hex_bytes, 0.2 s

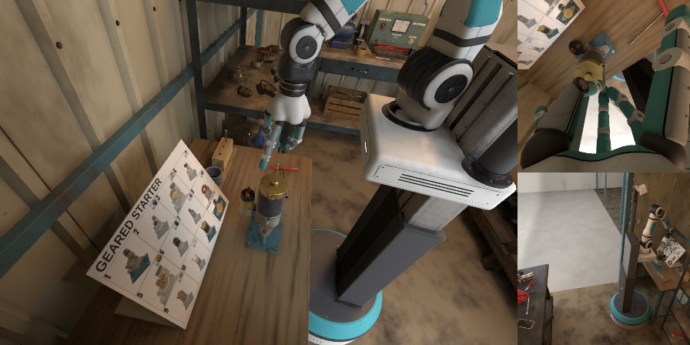R 95 385 509, 1 100 0, 98 -1 -18, 6, tips 0 -10 146, 107 -35 135, 7 9 147, -6 9 146, -107 -35 134. Camera 1498, 6 70 72, 100 -8 0

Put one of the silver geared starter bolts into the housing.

8027E79588007E87FFFFF800800800800800800800800800800800800800800800
